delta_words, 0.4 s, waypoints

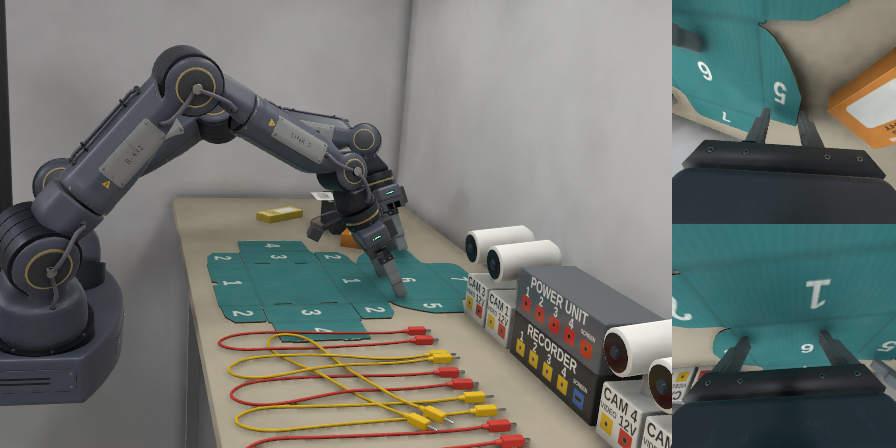R 128 448 1361, 46 88 11, -24 0 97, 100. L 155 439 1559, 36 90 -23, -20 32 93, 40. Base. Camera 466, 2 25 97, 100 -7 0

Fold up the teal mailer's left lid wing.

R down 17 near 1 tipleft 1 open 1 L right 4 up 11 near 7 tipnear 18 cw 2 tipleft 2 close 10
